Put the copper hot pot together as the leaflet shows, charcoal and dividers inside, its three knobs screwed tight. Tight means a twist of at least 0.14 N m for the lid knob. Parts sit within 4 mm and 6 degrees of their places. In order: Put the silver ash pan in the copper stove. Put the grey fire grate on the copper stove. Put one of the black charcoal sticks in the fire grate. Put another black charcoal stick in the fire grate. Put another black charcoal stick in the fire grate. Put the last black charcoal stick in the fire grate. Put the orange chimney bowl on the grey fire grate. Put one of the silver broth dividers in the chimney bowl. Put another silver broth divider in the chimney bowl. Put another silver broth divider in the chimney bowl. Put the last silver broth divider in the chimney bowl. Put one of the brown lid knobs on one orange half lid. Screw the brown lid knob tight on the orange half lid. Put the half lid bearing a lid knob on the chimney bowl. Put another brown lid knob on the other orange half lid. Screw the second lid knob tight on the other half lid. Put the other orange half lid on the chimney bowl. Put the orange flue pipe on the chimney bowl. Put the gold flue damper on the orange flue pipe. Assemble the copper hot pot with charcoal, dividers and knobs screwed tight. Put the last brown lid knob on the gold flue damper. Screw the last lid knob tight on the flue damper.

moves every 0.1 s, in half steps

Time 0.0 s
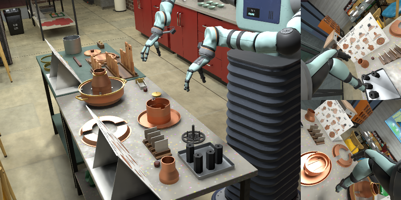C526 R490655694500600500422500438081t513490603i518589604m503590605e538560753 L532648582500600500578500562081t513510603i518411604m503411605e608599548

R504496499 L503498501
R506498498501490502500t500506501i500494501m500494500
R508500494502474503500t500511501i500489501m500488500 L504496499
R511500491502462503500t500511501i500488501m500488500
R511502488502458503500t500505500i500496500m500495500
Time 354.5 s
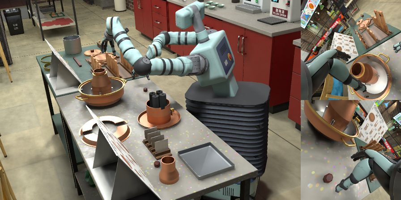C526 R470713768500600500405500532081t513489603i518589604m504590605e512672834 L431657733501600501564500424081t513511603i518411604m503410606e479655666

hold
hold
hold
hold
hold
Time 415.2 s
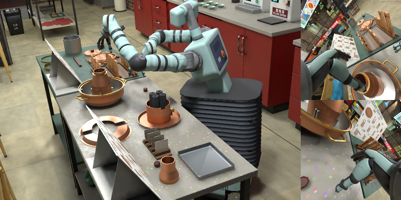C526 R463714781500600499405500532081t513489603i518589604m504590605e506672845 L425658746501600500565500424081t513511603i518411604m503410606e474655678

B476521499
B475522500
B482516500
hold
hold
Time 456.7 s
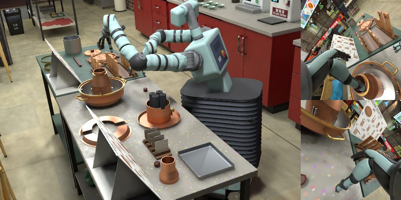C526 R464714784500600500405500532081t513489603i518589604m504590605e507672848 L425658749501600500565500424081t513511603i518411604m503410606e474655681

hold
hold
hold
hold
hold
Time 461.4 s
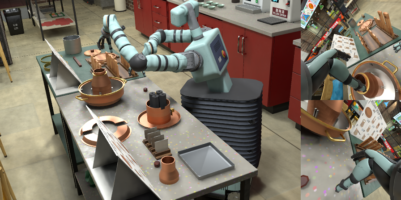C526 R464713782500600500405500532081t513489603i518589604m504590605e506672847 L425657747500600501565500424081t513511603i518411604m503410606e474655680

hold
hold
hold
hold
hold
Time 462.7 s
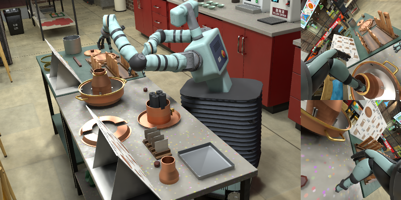C526 R464714783500600500405500532081t513489603i518589604m504590605e506672847 L425657748501600501565500424081t513511603i518411604m503410606e474655680

hold
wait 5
B495505500
B485514501
B476522501
B474524501
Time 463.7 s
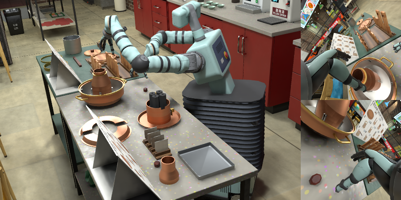C526 R468713773500600500405500532081t513489603i518589604m504590605e509671840 L429657738500600500565500424081t513511603i518411604m503410606e478655672

B480519501
B491509501
hold
hold
hold
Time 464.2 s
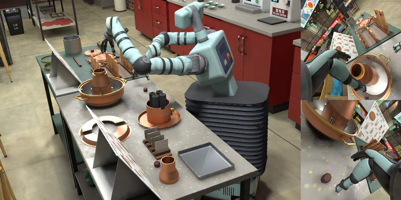C526 R469714770501600499405501532081t513489603i518589604m504590605e512672834 L430658735501600500565499424081t513511603i518411604m503410606e480655666

hold
hold
hold
hold
hold
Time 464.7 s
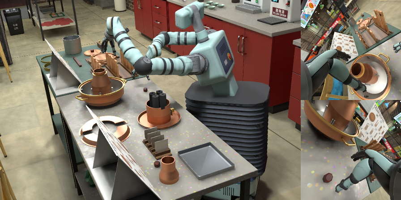C526 R470714768500600500405500532081t513489603i518589604m504590605e512672833 L431658733501600500565500424081t513511603i518411604m503410606e480655665

hold
hold
hold
hold
B503498500
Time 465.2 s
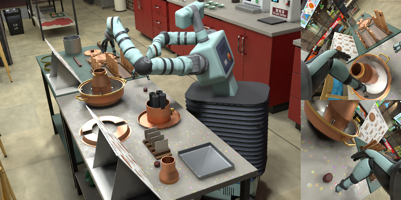C526 R470714768500600500405500532081t513489603i518589604m504590605e512672833 L431657733501600501565500424081t513511603i518411604m503410606e480655665

B511490500
B520480499
B525475499
B523478499
B513488499
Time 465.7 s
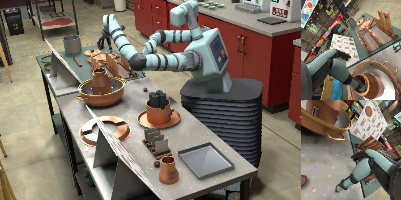C526 R463714784501600499405501532081t513489603i518589604m504590605e507672847 L424658750501600500565499424081t513511603i518411604m503410606e474655679

hold
hold
hold
hold
hold
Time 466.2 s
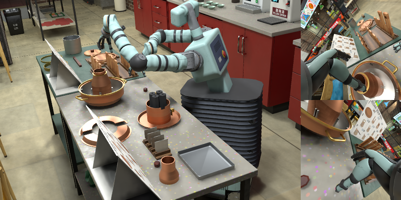C526 R464714782500600500405500532081t513489603i518589604m504590605e506672847 L425658747501600500565500424081t513511603i518411604m503410606e474655680

R501498504
hold
hold
hold
hold
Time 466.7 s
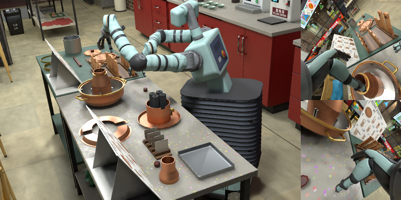C526 R464713782500600500405500532081t513489603i518589604m504590605e506672847 L425657747500600501565500424081t513511603i518411604m503410606e474655680

hold
hold
hold
hold
hold
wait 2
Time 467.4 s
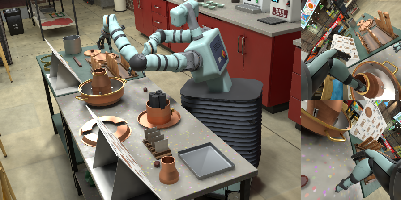C526 R464714782500600500405500532081t513489603i518589604m504590605e506672847 L425657747501600501565500424081t513511603i518411604m503410606e474655680

hold
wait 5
B498502500
B491510499
B482519499
B476525499
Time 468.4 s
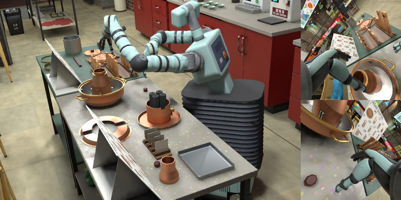C526 R466714776500600499405500532081t513489603i518589604m504590605e508672842 L428658741501600500564500424081t513511603i518411604m503410606e476655674

B478523499
B487514499
hold
hold
hold
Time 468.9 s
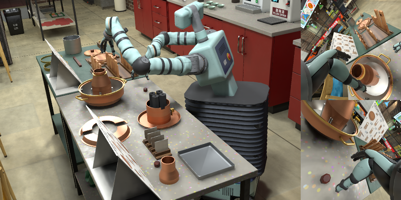C526 R469714770500600499406501533081t513489603i518589604m504590605e512672834 L430658736501600500564499423081t513511603i518411604m503410606e478655667

hold
hold
hold
hold
hold
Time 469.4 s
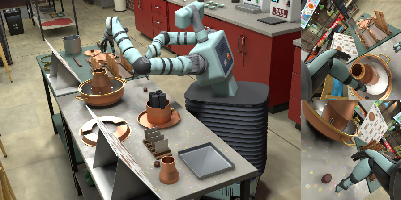C526 R469714769500600500405500533081t513489603i518589604m504590605e512672834 L430658734501600501564500423081t513511603i518411604m503410606e479655666

hold
hold
hold
hold
hold
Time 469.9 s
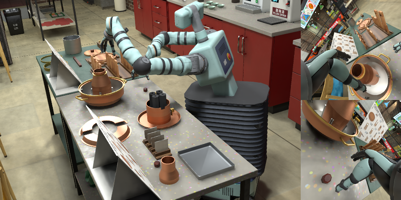C526 R469714769500600500405500533081t513489603i518589604m504590605e512672834 L430657734501600501564500423081t513511603i518411604m503410606e479655666

B506494500
B515484501
B522476502
B524474501
B519481501
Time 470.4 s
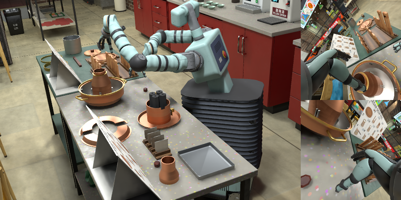C526 R464714783500600499405501532081t513489603i518589604m504590605e507672846 L425658748501600500564499424081t513511603i518411604m503410606e474655678

hold
hold
hold
hold
hold
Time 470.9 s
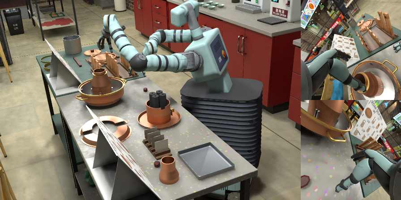C526 R464713782500600500405500532081t513489603i518589604m504590605e506672847 L425657747500600501565500424081t513511603i518411604m503410606e474655679

L498500511
hold
hold
hold
hold
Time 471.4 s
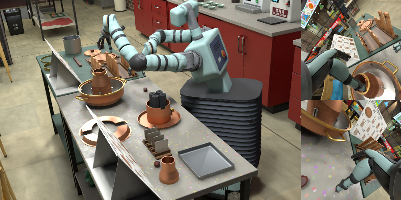C526 R464713782500600500405500532081t513489603i518589604m504590605e506672847 L425657747500600501565500424081t513511603i518411604m503410606e474655680

hold
hold
hold
hold
hold
hold
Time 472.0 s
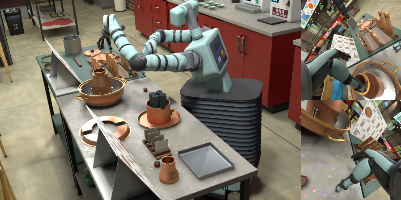C526 R464714782500600500405500532081t513489603i518589604m504590605e506672847 L425658747501600501565500424081t513511603i518411604m503410606e474655680

hold
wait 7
B499501500
B492507500
B482517499
B476524499
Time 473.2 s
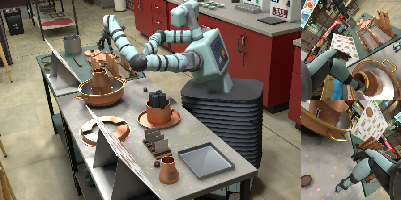C526 R464714781500600499405501532081t513489603i518589604m504590605e508672842 L426658746501600500565499424081t513511603i518411604m503410606e476655675

B477523500
B484515500
hold
hold
hold
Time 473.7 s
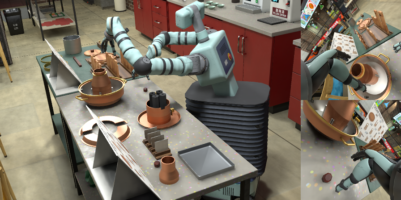C526 R469714770500600500405500532081t513489603i518589604m504590605e512672835 L431658735501600500564500424081t513511603i518411604m503410606e479655667

hold
hold
hold
hold
hold
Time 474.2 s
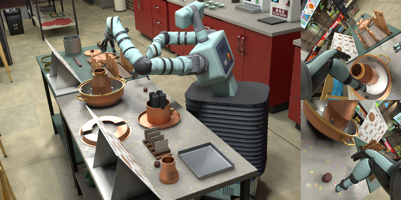C526 R470713769500600500405500532081t513489603i518589604m504590605e512672834 L431657734500600501564500424081t513511603i518411604m503410606e480655666

hold
hold
hold
hold
hold
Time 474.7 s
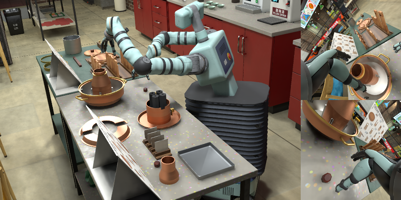C526 R470714769500600500405500532081t513489603i518589604m504590605e512672834 L431657734500600501564500424081t513511603i518411604m503410606e480655666

B506494500
B517485500
B525478501
B526476500
B520482500
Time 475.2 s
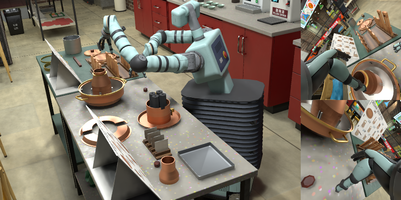C526 R465714779500600500405500532081t513489603i518589604m504590605e507672846 L426658744501600500565500424081t513511603i518411604m503410606e474655678

B510492500
hold
hold
hold
hold
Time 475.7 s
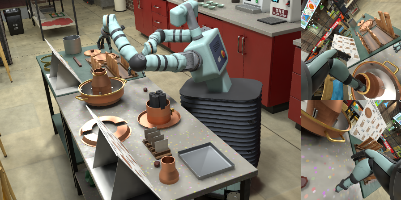C526 R463713782500600500405500532081t513489603i518589604m504590605e505672848 L425657747500600501565501424081t513511603i518411604m503410606e473655680

hold
hold
hold
hold
hold
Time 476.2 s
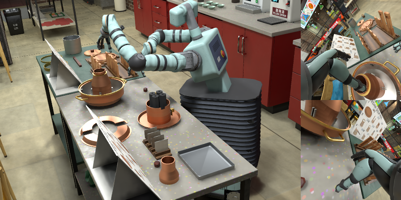C526 R463713783500600500405500532081t513489603i518589604m504590605e505672848 L424657748500600501565500424081t513511603i518411604m503410606e473655680

hold
hold
hold
hold
hold
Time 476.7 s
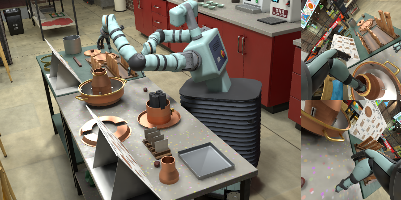C526 R463714783500600500405500532081t513489603i518589604m504590605e505672848 L424657748501600501565500424081t513511603i518411604m503410606e473655680

hold
hold
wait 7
B499501500
B492507500
B480516500
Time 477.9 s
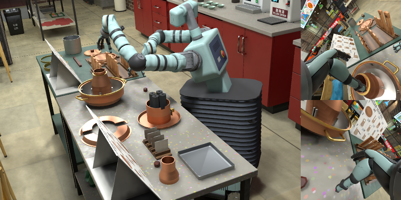C526 R464714781500600499405501532081t513489603i518589604m504590605e506672846 L425658747501600500564499424081t513511603i518411604m503410606e474655679

B472523500
B472524501
B479518501
hold
hold
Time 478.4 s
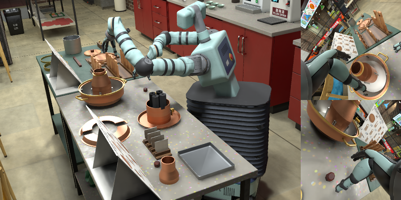C526 R471713767500600500405500532081t513489603i518589604m504590605e513672833 L432657732500600501565501424081t513511603i518411604m503410606e480655666

hold
hold
hold
hold
hold
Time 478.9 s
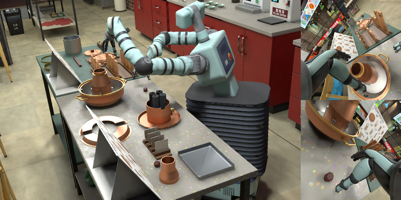C526 R471713768500600500405500532081t513489603i518589604m504590605e513672833 L432657732500600501565500424081t513511603i518411604m503410606e481655665

hold
hold
hold
hold
hold
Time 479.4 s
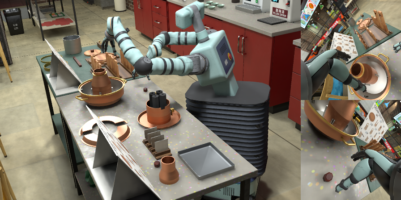C526 R470713768500600500405500532081t513489603i518589604m504590605e513672833 L432657733500600501565500424081t513511603i518411604m503410606e481655665

hold
B505496499
B514487498
B523478497
B527475496
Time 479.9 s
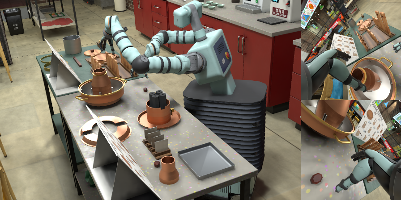C526 R466714778500600500406500533081t513489603i518589604m504590605e510672841 L428658743501600501564500423081t513511603i518411604m503410606e477655674

B523479497
B512489499
hold
hold
hold
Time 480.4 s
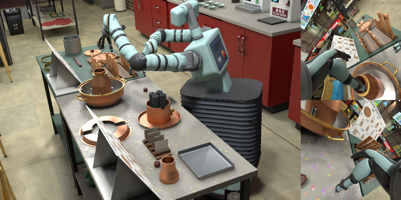C526 R465713783500600500406500533081t513489603i518589604m504590605e507671848 L426657748500600501564501423081t513511603i518411604m503410606e474655681

hold
hold
hold
hold
hold
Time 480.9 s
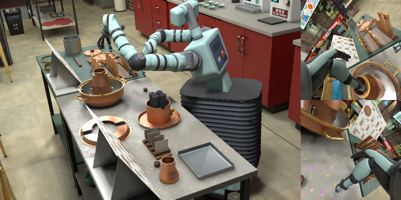C526 R464713784500600500406500533081t513489603i518589604m504590605e507672849 L425657749500600501564500423081t513511603i518411604m503410606e473655681

hold
hold
hold
hold
hold
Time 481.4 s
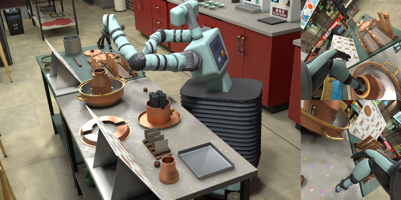C526 R464714784500600500406500533081t513489603i518589604m504590605e507672849 L425658750501600501564500423081t513511603i518411604m503410606e473655681

hold
hold
hold
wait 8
B495505500
B485515501
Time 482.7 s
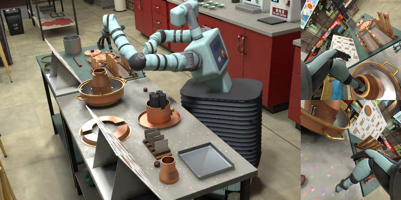C526 R464714784500600499406500533081t513489603i518589604m504590605e507672847 L425658749501600500564500423081t513511603i518411604m503410606e474655680

B476523502
B474525503
B479520503
B489510501
hold
